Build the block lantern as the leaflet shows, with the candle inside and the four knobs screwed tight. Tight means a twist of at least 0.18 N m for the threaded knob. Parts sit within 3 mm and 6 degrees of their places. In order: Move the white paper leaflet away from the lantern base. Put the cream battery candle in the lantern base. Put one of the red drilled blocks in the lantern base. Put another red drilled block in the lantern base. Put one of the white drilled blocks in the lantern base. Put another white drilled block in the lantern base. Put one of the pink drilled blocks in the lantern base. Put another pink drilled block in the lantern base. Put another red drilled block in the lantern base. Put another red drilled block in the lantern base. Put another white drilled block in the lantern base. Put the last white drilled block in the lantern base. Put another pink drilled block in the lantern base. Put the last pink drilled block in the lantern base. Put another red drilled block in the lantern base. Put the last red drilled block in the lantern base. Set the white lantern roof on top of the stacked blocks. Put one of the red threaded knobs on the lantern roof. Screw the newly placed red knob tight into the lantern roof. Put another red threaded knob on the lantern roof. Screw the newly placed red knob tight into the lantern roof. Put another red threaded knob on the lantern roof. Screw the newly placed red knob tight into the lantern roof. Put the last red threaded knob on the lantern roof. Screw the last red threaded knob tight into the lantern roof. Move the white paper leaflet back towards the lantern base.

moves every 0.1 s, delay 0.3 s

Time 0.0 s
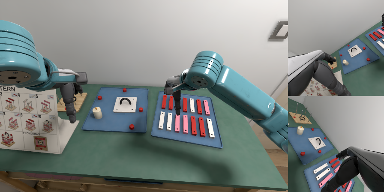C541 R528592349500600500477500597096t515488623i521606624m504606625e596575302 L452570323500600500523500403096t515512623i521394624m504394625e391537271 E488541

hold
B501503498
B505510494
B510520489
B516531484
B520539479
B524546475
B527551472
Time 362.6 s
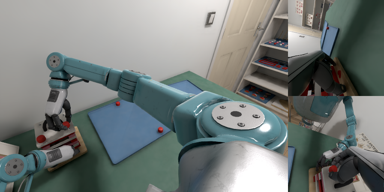C537 R427600339500600500482500402019t514529624i523562625m507563625e493559343 L423634325471586542419502441045t510495624i513412625m506457573e423575224 E441537

R499502501500515500500
R499502501500518500500t501509498i500498499
R499502501500521500500t502510497i500497499m499495498
R498502501500532500500t502511497
R498502502500544500500
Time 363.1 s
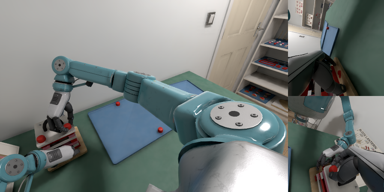C537 R427603339500600500468500405019t514529624i523561625m507563625e497561345 L423634325471586542419502441046t511495624i513412625m506457573e423575224 E441537

R498502502500550500500e542502513
R498502501499551500500i499496499
R498502501499551501500
R498502502500551501500
R498502502500551500500
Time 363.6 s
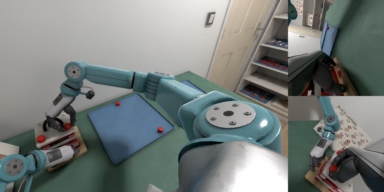C537 R426603340501600501414501449018t515530624i524562625m506562624e513564351 L422634325471586542419502441046t510495624i513412625m506457573e423575224 E441537

R498502502500551500500
R498502503500551500500
R498502503500551500500
R499502503500552500500
R499501503500549499500
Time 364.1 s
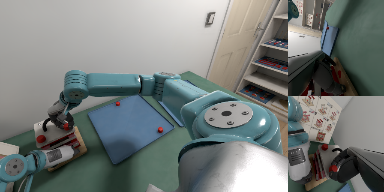C537 R426603340500600500407500537018t515529624i524561625m506562624e519565352 L422634325471586542419502441046t510495624i513412625m506457573e423575224 E441537

R499501503500531499500
R499501503501512499500
hold
hold
R500501501t501508498i499498499m500497499
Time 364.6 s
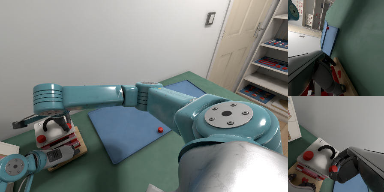C537 R426603340499600499456500590018t514529624i524561625m506562624e504570345 L423634325471586542419502441045t510495624i513411625m506457573e423575224 E441537

R501501500500497499500t500503500i500499500m500499500e502496503
R500501500500477499500t500499500i500501500m500501500
R500501500500456499500t500498500i500501500m500501500
R501501501499445499500t500498500i500502500m500502500
R500501501499443500500t500497500i500502500m500502500
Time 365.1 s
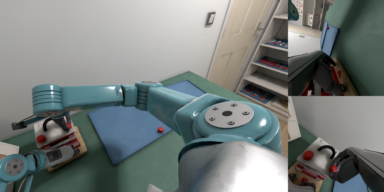C537 R426603340500600500452500588019t514529624i524562625m506563625e504570345 L423634325471586542419502441046t510495624i513412625m506457573e423575224 E441537

R500501501499445500500e525487509
R500501501499448500500t500499500
R499501501499450500500m500502500
R498501501499450500500
R498500502500449500500i500500499
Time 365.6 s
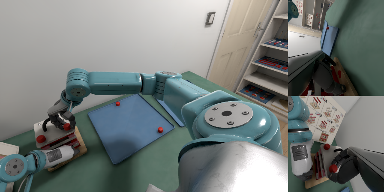C537 R427603340501600501400501510025t514525624i524566626m505564625e520565352 L422634324471586542419502441046t510495624i513412625m506457573e422575224 E441537

R499501501500446500500i500503500m500501500
R499500501499443500500t501505500i499500500m501498501
R498501501499442500500t501503500i499498500m501500500
R499500500500464500500t501507498i499495499m500498499
R500501500501508500500t500500501i500499500m500499500e510498506
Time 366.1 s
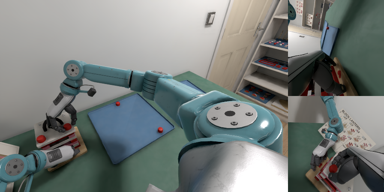C537 R427603340501600501426501432026t514525624i524566625m506566625e511563350 L423634325471586542419502441046t510495624i513412625m506457573e423575224 E441537

R501501502501542499500t500502500
R501501501500555499500t501507499i500498500m500498500
R499501500500556500500t501512497i499495499m500495498
R499501500500554501500t501511497
R500500500500551501500t501512497i499494498m500494498
